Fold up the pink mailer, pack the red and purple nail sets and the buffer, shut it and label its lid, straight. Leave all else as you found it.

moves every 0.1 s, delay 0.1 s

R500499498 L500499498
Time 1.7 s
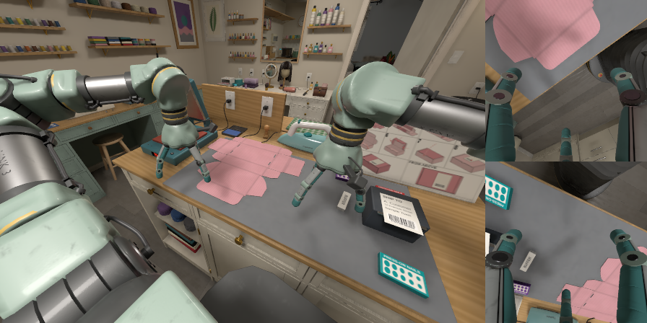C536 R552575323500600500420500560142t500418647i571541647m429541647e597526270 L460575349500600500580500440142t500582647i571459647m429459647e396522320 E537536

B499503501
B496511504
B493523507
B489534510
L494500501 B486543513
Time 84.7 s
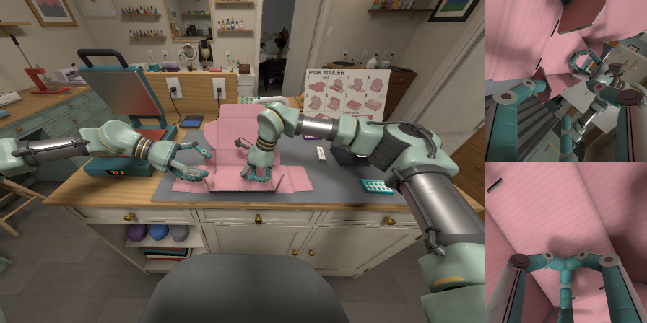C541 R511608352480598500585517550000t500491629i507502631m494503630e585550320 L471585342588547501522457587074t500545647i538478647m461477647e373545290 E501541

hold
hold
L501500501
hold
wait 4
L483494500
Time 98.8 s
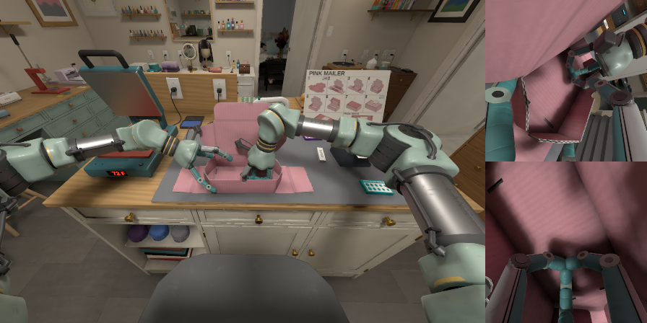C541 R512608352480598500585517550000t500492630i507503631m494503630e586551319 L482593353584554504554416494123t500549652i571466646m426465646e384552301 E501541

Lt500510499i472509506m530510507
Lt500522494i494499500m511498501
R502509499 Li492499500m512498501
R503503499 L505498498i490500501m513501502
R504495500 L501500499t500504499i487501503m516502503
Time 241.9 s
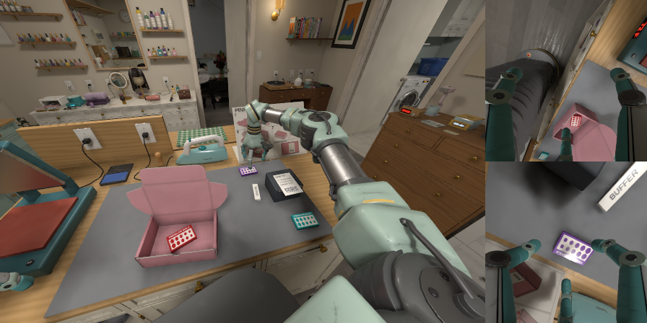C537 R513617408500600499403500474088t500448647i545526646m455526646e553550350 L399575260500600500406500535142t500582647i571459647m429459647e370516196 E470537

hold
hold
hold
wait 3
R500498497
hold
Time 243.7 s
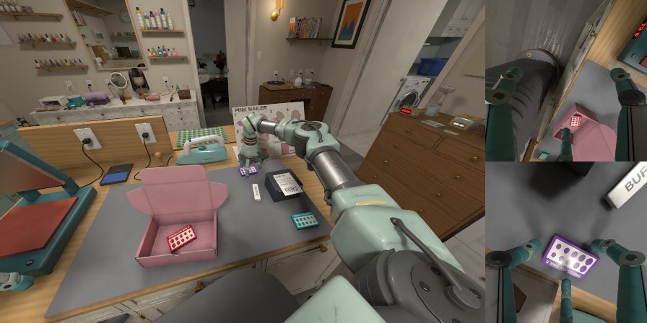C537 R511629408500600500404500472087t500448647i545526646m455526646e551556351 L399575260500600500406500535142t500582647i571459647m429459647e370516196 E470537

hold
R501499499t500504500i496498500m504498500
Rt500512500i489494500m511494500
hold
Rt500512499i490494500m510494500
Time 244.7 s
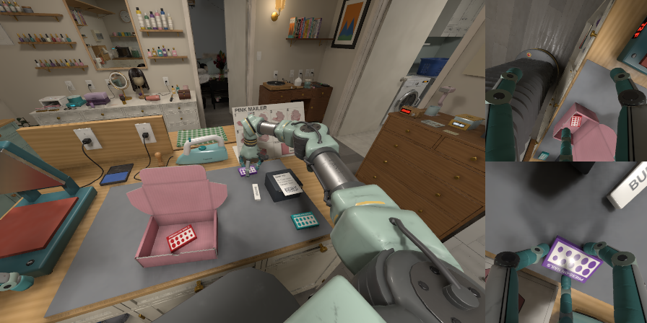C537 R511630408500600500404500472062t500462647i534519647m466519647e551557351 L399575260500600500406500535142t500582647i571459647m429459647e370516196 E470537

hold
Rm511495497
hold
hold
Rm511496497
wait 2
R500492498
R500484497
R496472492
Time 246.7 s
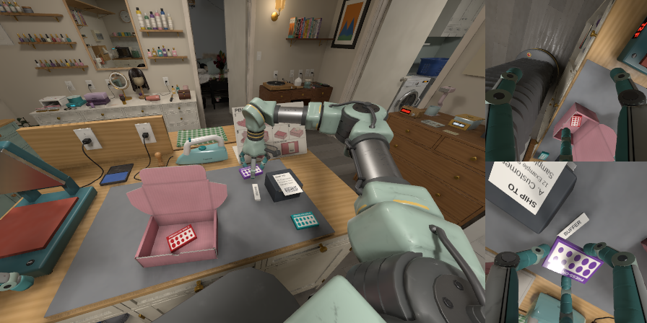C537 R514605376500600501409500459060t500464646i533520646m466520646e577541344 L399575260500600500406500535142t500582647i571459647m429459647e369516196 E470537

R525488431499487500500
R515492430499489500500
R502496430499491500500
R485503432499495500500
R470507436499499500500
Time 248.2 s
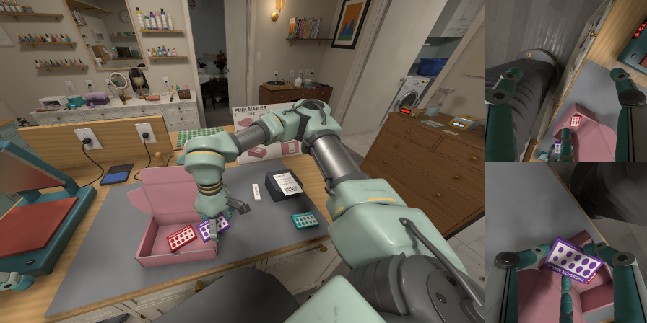C537 R479607320500600500417500444060t500464646i533520646m466520646e542541350 L399575260500600500406500535142t500582647i571459647m429459647e370516197 E470537

R437505508500497501500i488497497
R447514507
R466528504501498500500t500503499i487497497
R483538502
R495539500
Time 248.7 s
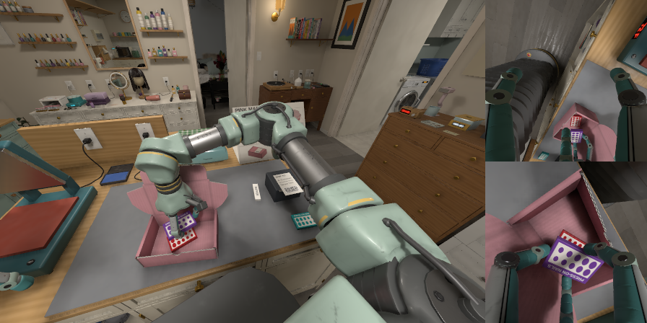C537 R455611323500600500419500441060t500464646i534520646m467520646e521543347 L400575260500600500406500535142t500582647i571459647m429459647e370516197 E470537

R500533500
R501525500500500501500
R501518499
R501511499
Rt500502500i490498498m510497498
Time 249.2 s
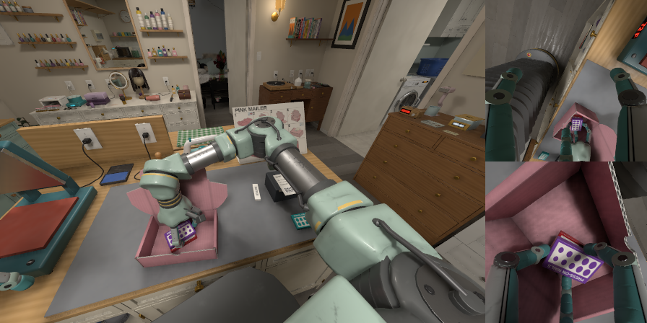C537 R453624323500600500420500440060t500464646i534520646m467520646e518551347 L400575260500600500406500535142t500582647i571459647m429459647e370516196 E470537

Rt500501500i497499500m503499500
Rt500499500i501500500m499500500
Rt500498500i502501500m498501500
Rt500496500i503502500m498502500
Rm498502500
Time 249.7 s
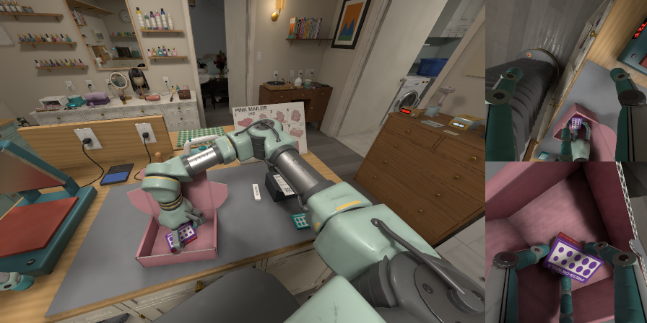C537 R453626323500600500420500440064t500462646i536521647m465521647e518553347 L400575260500600500406500535142t500582647i571459647m429459647e370516197 E470537

hold
Rt500497500m499500500
hold
hold
Rm499500500
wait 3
R502499500
hold
R503499501
hold
hold
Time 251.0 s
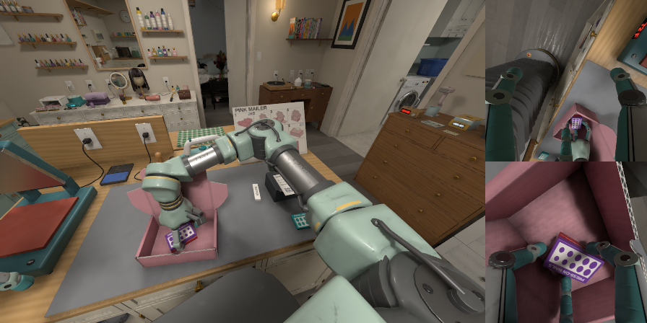C537 R453626323500600500420500440070t500457646i537522647m462522646e518553347 L400575260500600500406500535142t500582647i571459647m429459647e370516197 E470537

hold
hold
R501491499
R501481499
R501463499
R505450499
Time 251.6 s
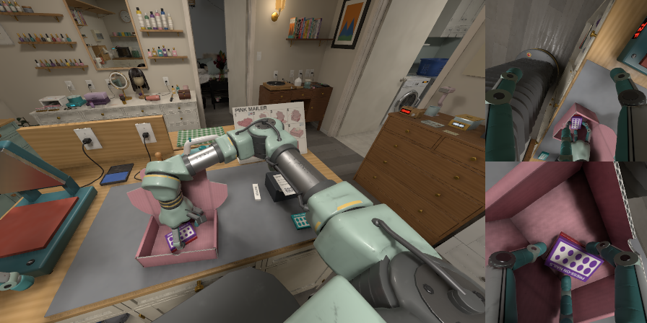C537 R454624323500600500420500440070t500457646i537522647m462522646e518551347 L400575260500600500406500535142t500582647i571459647m429459647e370516196 E470537

R522452497
R540462495
R558480493500501500500
R567492492
R571500491
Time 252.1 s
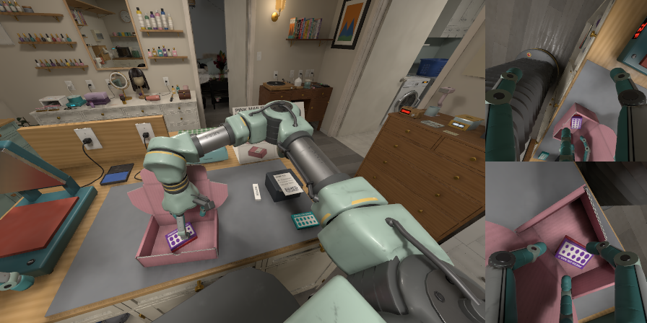C537 R463608322500600500420500440070t500457646i537522647m462522646e528541349 L400575260501600500406501535142t500582647i571459647m429459647e370516197 E470537

R572502491i499499500m501499500
R572501495500499499500
R571499502500496499500e572497496
R567494516500492499500t500504500i495497499m505497499
R562490529499487499500t500502500i499499500m501499500
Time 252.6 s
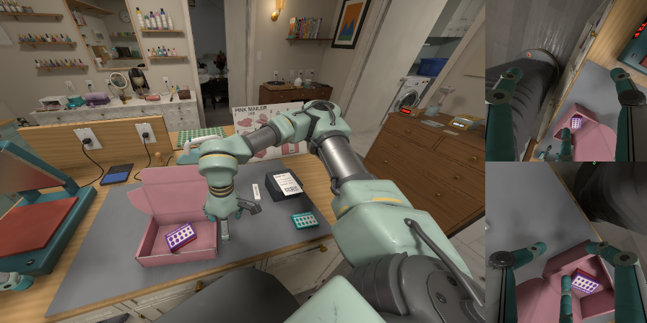C537 R491608320500600501420500440069t500457646i537521647m463521647e554541350 L399575260501600500406500535142t500582647i571459647m429459647e370516196 E470537

R556487540499483499500t500503500i496498499m504498499
R551485546499481499500t500500501i499500500m500500501
R548484550500480499500i500500501
R543485553500480499500
R530492558500483498500t500504499i495497499m505497499
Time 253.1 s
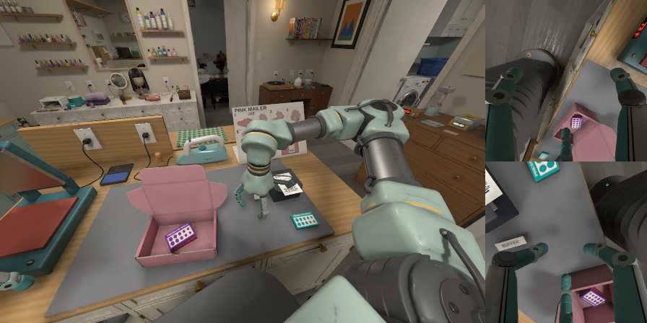C537 R514604335500600500435500424063t500459647i534520646m466520647e583539342 L399575261500600500406500535142t500582647i571459647m429459647e369516197 E470537

R513501561500487498500t500504500i498499500m502499500e501496499
R496512562t500504499i495497499m505497499
R484521560501496498500t500502500i500500501m501500500
R485532555501495499500
R492539547501494499500i501501500m499501500
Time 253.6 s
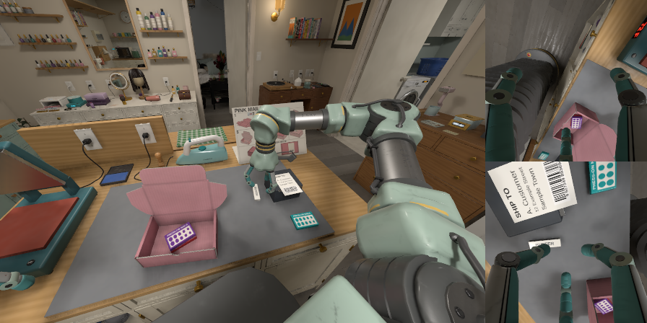C537 R519606359502600499448500414055t500464646i530518646m469518646e585539341 L399575261500600500406500535142t500582647i571459647m429459647e369516197 E470537

R500537535501493500500
R504529523501494500500
R504517512
R502508505501498500500
hold
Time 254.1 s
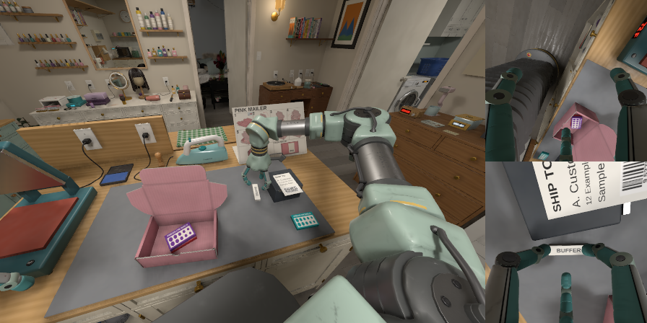C537 R518619374503600499455501411056t500464646i531518646m469518646e579545344 L399575260500600500406500535142t500582647i571459647m429459647e369516196 E470537

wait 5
R500498498
hold
hold
hold
R500505499
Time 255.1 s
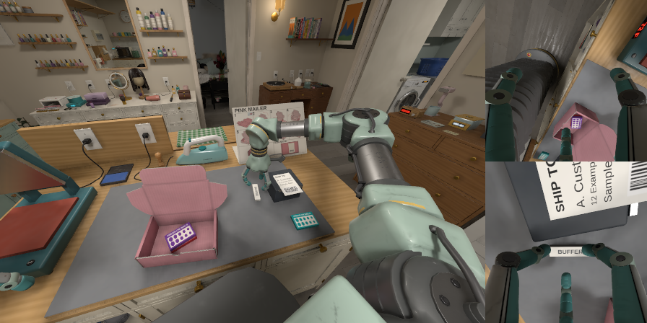C537 R518619374503600500456501410056t500464646i531518646m469518646e578545345 L399575260500600500406500535142t500582647i571459647m429459647e369516196 E470537

R500511499
R500519499
R500522500
R500522499
R500519499
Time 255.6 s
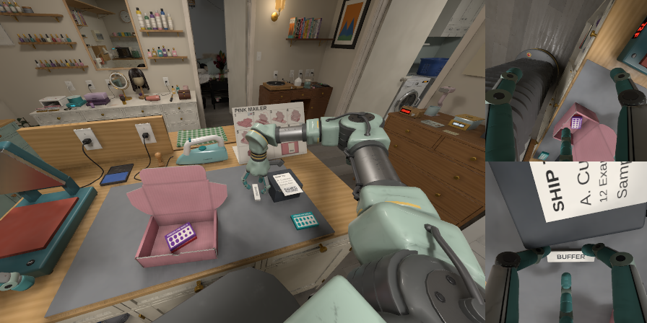C537 R518626374503600500456501410056t500464646i531518646m469518646e578548345 L399575260500600500406500535142t500582647i571459647m429459647e369516196 E470537

R500512499
hold
hold
Rt500504500i497498500m503498500
Rt500512500i490494500m510494500
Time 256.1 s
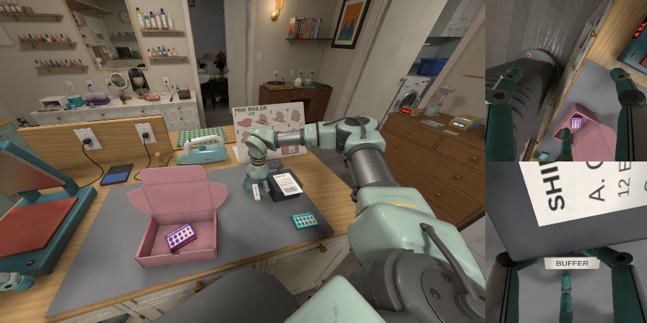C537 R518630374503600500456501410056t500464646i531518646m469518646e577550346 L399575260500600500406500535142t500582647i571459647m429459647e369516196 E470537

hold
Rt500512500i490494500m510494500
Rt500511500i490494500m510494500
Rt500500499i499499500m501499500
Rt500502498i496499498m505497497
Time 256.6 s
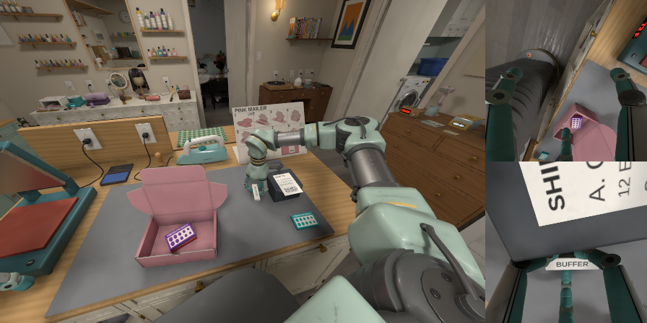C537 R518630374503600500456501410030t500479647i520511647m478513648e577550346 L399575260500600500406500535142t500582647i571459647m429459647e369516196 E470537

Rt500504496i493498495m510494494
Rt500507497i492497496m512493494
R501499499t500507498i491498497m512492495
Rm512492495
Ri493502499m511492496
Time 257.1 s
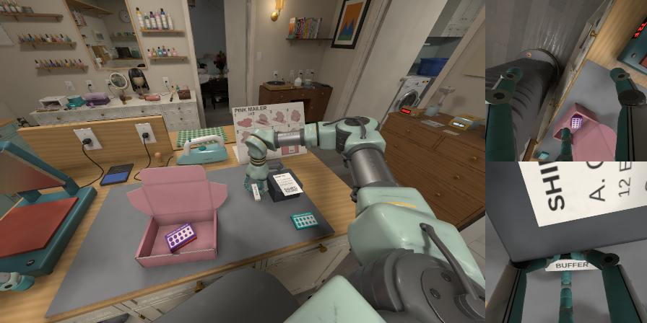C537 R518630374503600500456501410025t500481645i517507644m478513646e577551346 L399575260500600500406500535142t500582647i571459647m429459647e369516196 E470537

Ri494503499m512492495
Ri495504499
hold
hold
hold
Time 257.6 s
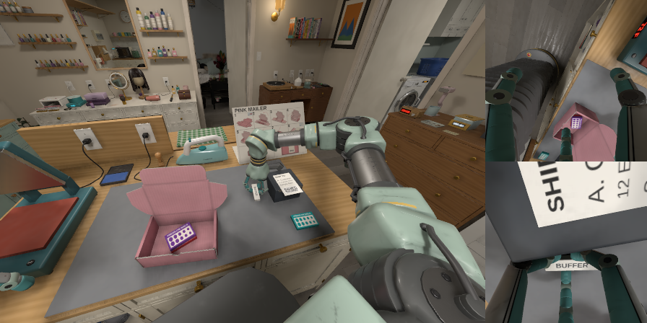C537 R518630374503600500456501410025t500482645i516508645m477513647e577551346 L399575260500600500406500535142t500582647i571459647m429459647e369516196 E470537

Rt500503499i495504499m513491494
hold
hold
R499492499t500504498i495497497m513494495
R497484498
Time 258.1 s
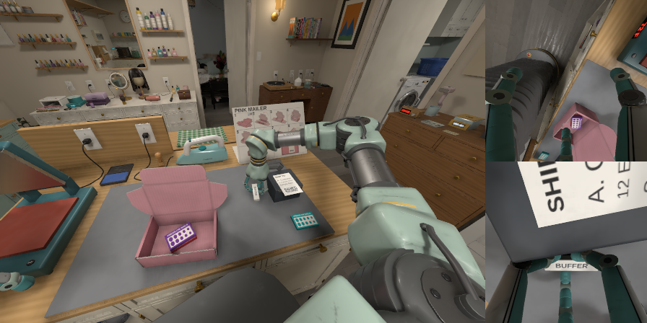C537 R518630374503600500456501410025t500482645i515509645m477512647e577551346 L399575260500600500406500535142t500582647i571459647m429459647e369516196 E470537

R492473492501502500500
R487464485501505500500i495501499m512492495
R483454476501508500500e492476500
R483448467500509500500i495504499m511490494e495472498
R493448458499505500500
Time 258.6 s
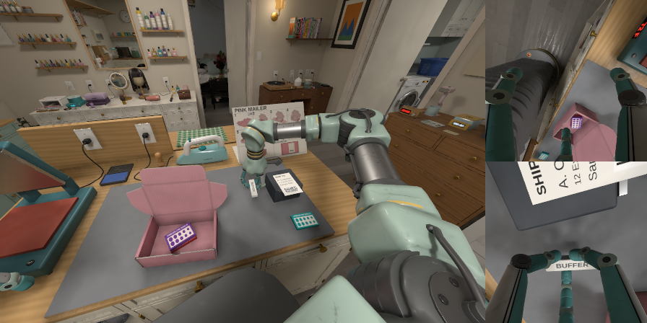C537 R513617369503600501451502413023t500483644i515505644m478513647e577545345 L399575260500600500406500535142t500582647i571459647m429459647e369516196 E470537

R504453449499500500500
R513464441499497500500
R513475436
R501489435499504500500
R484500436499512500500i495504500
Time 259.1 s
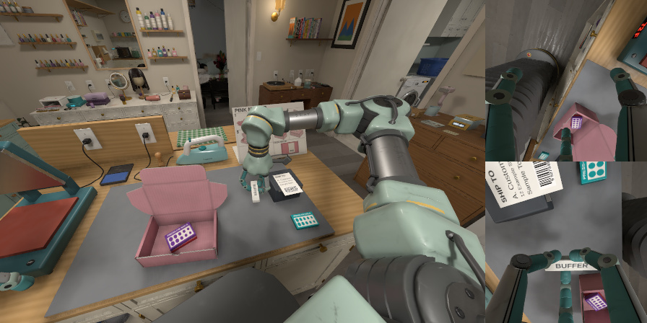C537 R514602348503600500450502413023t500483644i514506643m477512647e582537342 L399575260500600500406500535142t500582647i571459647m429459647e369516197 E470537

R468509440499518500500e458502515
R456512446500521500500e441505519
R446511456500519500500e429506519
R438508467500517500500e422507516
R433504480499512500500i496499498m513494495
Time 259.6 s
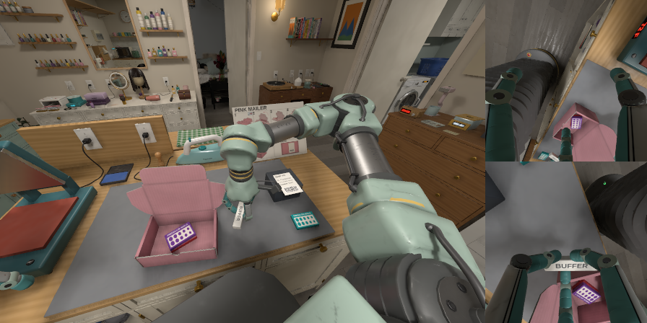C537 R499605326504600500431502427024t500483644i514507644m477512647e567537347 L399575261500600500406500535142t500582647i571459647m429459647e370516197 E470537

R429502489499509501500
R428501495500507501500
R428500497500506501500
R429502498500506501500i495502499m512491495
R434505498500505501500
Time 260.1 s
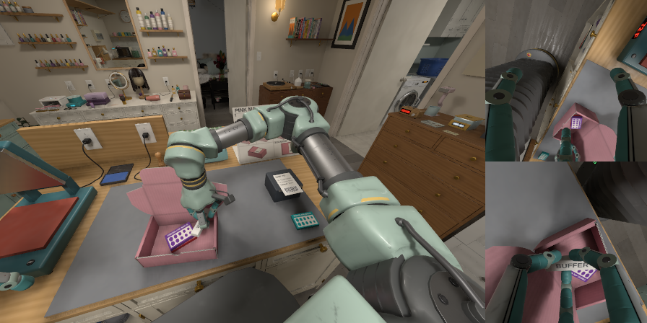C537 R471607323504600499423502437023t500483644i515505644m478513647e536539349 L399575260500600500406500535142t500582647i571459647m429459647e370516197 E470537

R450518498500504501500
R470530498i495503498
R487535499
R497533500
R500525500
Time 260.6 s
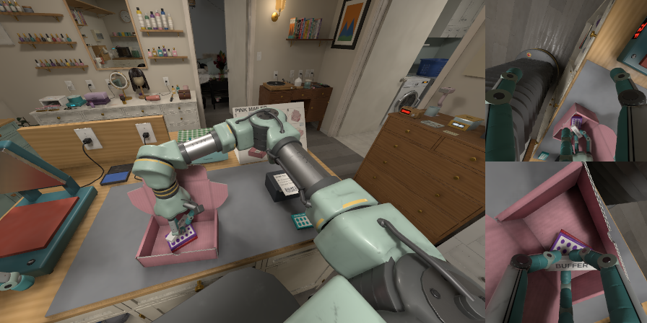C537 R454616323503600498420502440023t500483644i514506643m477513647e519545346 L400575260500600500406500535142t500582647i571459647m429459647e370516197 E470537

R501518500
R501511499
Rt500502499i497502500m509493496
Rt500501500i499501500m503498499
Rt500499500i501500500m499500500
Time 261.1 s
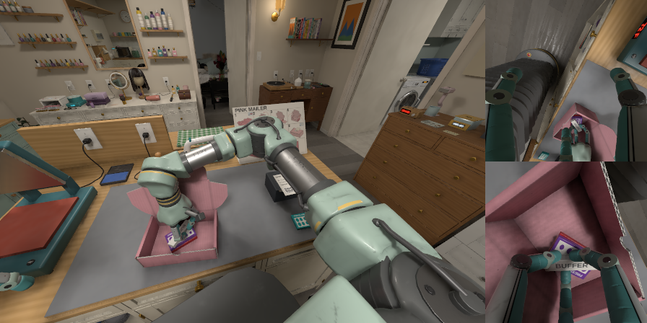C537 R454622323503600498420501440024t500483644i515506643m477513647e518551347 L400575260500600500406500535142t500582647i571459647m429459647e370516197 E470537

Rt500498500i502501500m498501500
Rt500496500i503502500m498501500
Rt500495500i504503500m497502500
Rt500489501i509507502m494504499
Ri509508502m494504499
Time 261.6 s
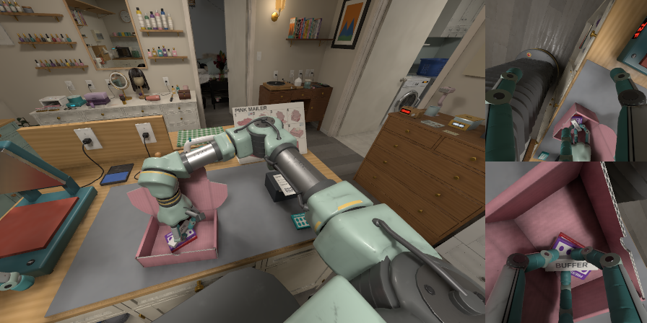C537 R454622323503600498420501440032t500478645i518508643m474514647e518551347 L399575260500600500406500535142t500582647i571459647m429459647e370516197 E470537

Rt500492502i508507503
Rt500496501m501500500
Ri503502501
hold
Ri501501500
hold
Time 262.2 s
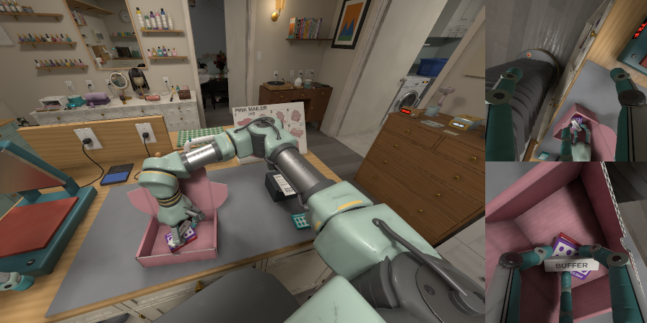C537 R454622323503600498420501440049t500468646i528516646m471517646e518551347 L400575260500600500406500535142t500582647i571459647m429459647e370516197 E470537

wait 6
R502499500
hold
hold
R502497500 L503500501501502499500t500498500i497502501m503502501
R502496500 L503500502502503499500t500491502i488507504m512507504
R501494500 L504501504503505498500t500496500i497501501m503502501
R501494499 L504502504503505498500t500489503i485509504m515508504
R501494499 L504502505503506497500t500501498i503498497m497498497
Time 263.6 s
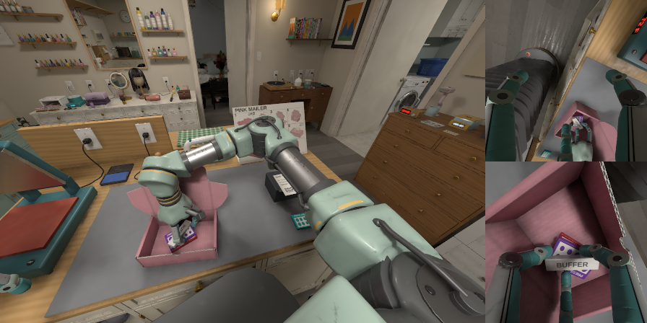C537 R454622323503600498420501440049t500468646i528516646m471517646e518550347 L400575261502600502408501538133t500576648i564463649m436463649e370517196 E470537

R501494499 L504502505504506497500t500500498i502499497m498499497
R501494499 L505502506504506497500t500501497i504497496m495497496
R501493499 L505503506504506497500t500496499i499500498m500500498
R502493499 L505503506504507496500t500494500i497502500m503502500
R502493499501500500500 L505503506505507496500t500494500i495503500m504502500
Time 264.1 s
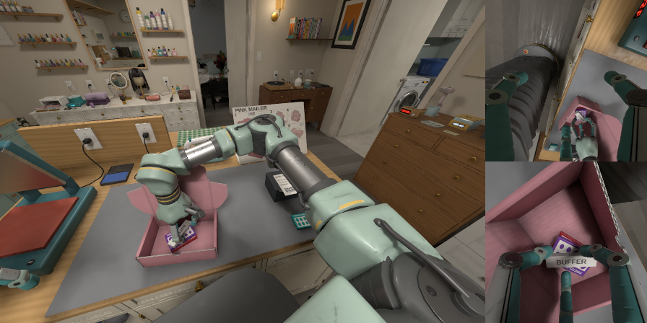C537 R454620323503600498420501440049t500468646i528516646m471517646e518549347 L401577264507600507411503546128t500572646i562464646m437464647e369519196 E470537

R502492498 L505503506505507496500i495503500m504503500
R501491497i499500500 L505503506505507497500m504502500
R501491496501500500500i499500500m501499500 L505503506504507497500t500499500i495503500m504502500
R502491496i499500500 L505503506504507497500t500495500i495503500m504502500
R502491497i501500500 L505502507505507496500i495503500m504502500
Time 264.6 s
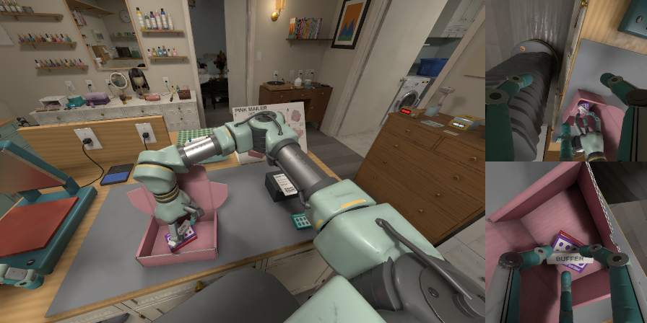C537 R454617322503600500420502440048t500468646i527516646m472516646e518547346 L403579267513598512416504555115t500566646i556468646m443467647e367522196 E470537

R502490497501500500500i501500500 L505503507505508496500t500494500i495503500m504503500
R502490497 L504503507505508496500t500493500i495503500m504503500
R502490496i499500500 L504503506504507497500t500495500i495503500m504503500
R502490495502500501500t500504499i495497499m505497499 L505503506504507497500t500494500i495503500m504502500
R502489494t500499500i499500500m500501500 L505503506505507497500i495503500m505502500
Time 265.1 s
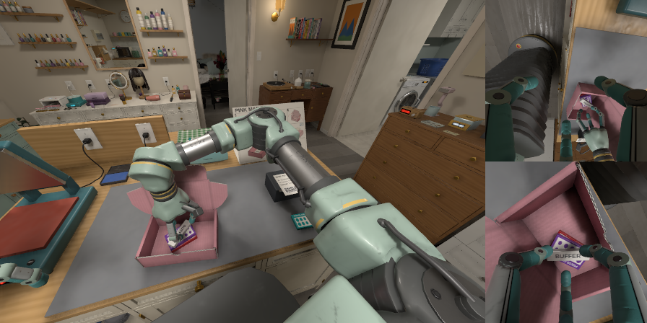C537 R454613321503600501420503440048t500468646i528516646m472516646e517544346 L404581270520597516423505564098t500557646i548472646m449471647e366525195 E470537

R502488493503500501500t500503499i496497499m504498499 L505503507505507496500t500494500i496503500m505502500
R503488493t500499500i501500500m500500501 L505503506505507496500t500496500i495503500m507504500
R502487492503500500500t500500501m499500501 L505503506504507496500t500494500i496502500m504503500
R503488492t500498501m499500501 L505503506504507497500i495502500m504503500
R502487492503500500500t500500501i501501501m499501500 L505503507504507497500t500496500i495502500m504503500
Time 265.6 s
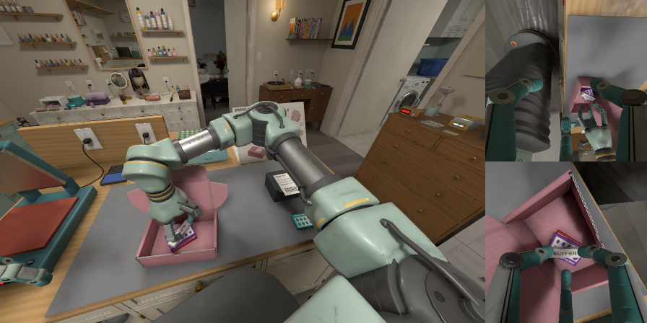C537 R455609318502600504420504440044t500469646i526514646m474515647e517541345 L406582273526594520430505571083t500549646i542476646m456475647e365528195 E470537

R502488493t500501500 L505503507505507497500t500495500i496502500m504502500
R502488494502500500500 L505503507505507496500t500495500i496503500m504502500
R502490494502500500500 L504503507505507496500t500495500i496503500m508504500
R502491495 L504503507505507496500t500495500i496503500m504502500
R502493496 L505503506504507497500t500495500i496502500m504502500
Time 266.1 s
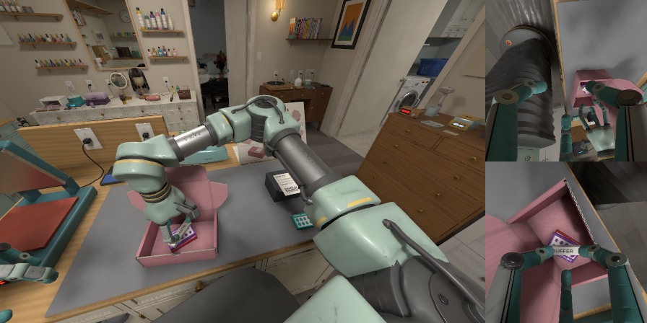C537 R455605316502600507420506440045t500469647i526515647m474515647e515537344 L408584276533592523438503578068t500542646i536479646m463479647e364531196 E470537

R502494497 L505502506504507497500t500495500i496502500m504503500
R502494498 L505502506504507497500t500495500i496502500
R502494498501501501500 L504502506504506497500t500495500i496502500m504503500
R502494498 L504503505504506497500t500495500i496502500m505502500
R502494497 L504502504503505497500t500495500i496502500m505502500
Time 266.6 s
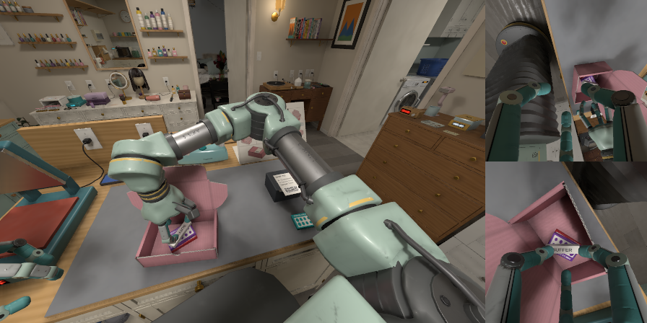C537 R455603315502600508420507441045t500469647i526515647m474515647e515536344 L409585278540589524446501584055t500534646i530482646m468482647e364533197 E470537

R502494497 L504502504503505498500i496502500m505502500
Lt500497499i496503499m505503499
L503500502502502499500t500490497i487508496m513508496
Lt500497499i497502499m503502499
Lt500502501i502499501m498499501
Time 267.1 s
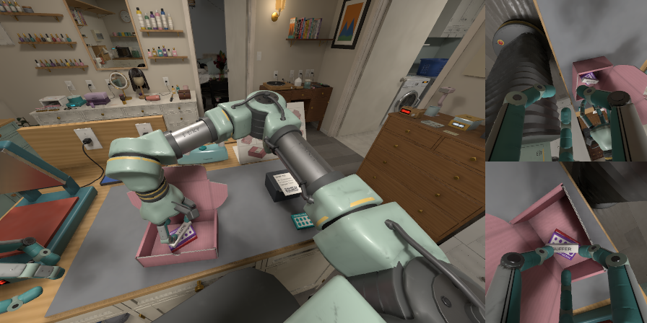C537 R455601314502600509419507441045t500469647i526515647m474515647e515534343 L410586280543587525450500587034t500525645i521488645m478488645e363534198 E470537

L501498499500500500500
hold
Li502499501
B499503496
L502499500t500501500 B495512485
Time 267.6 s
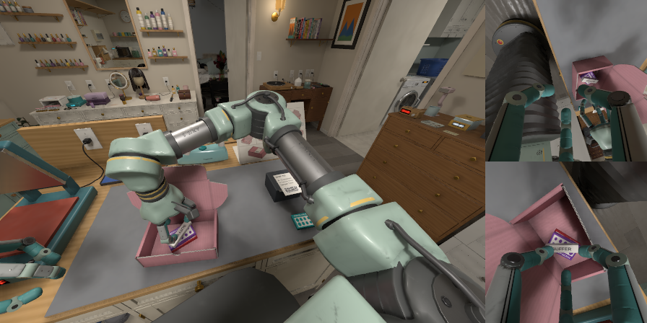C537 R455601314502600509420507441045t500469647i526515647m474516647e515534343 L410586280544586525450500587043t500529646i526485647m474485647e363535198 E470537

B491525468
B487537453
B484546442
R497498496 B482552435
B482554432
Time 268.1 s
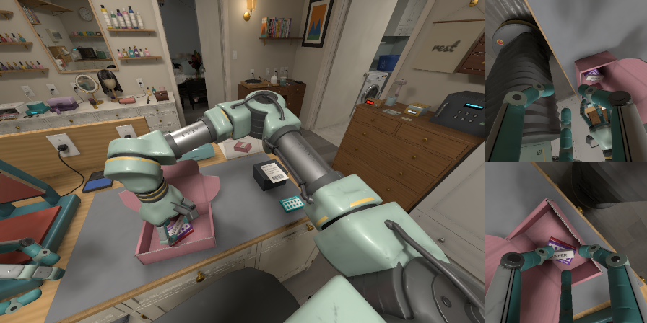C537 R455601313502600509420506441045t500469647i526515647m474516647e513534345 L410586279543587525450500587044t500530646i526485647m474485647e365535196 E470537

B483552434
B484546440
B487537451
B491526465
B495514482
